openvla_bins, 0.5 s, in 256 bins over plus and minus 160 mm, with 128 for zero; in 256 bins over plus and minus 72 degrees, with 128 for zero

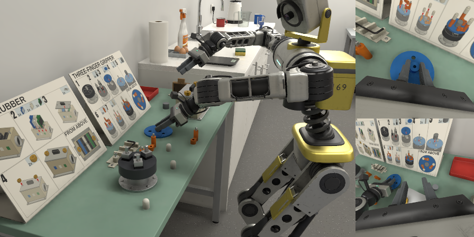R 15 -212 1516, -78 62 0, -29 -37 88, 37. L -77 34 1394, -82 52 22, -1 -39 92, 23. Base. Camera 603, 1 -92 -39

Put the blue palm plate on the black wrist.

128 128 128 128 128 128 87 144 95 86 128 132 129 0 128 128 128
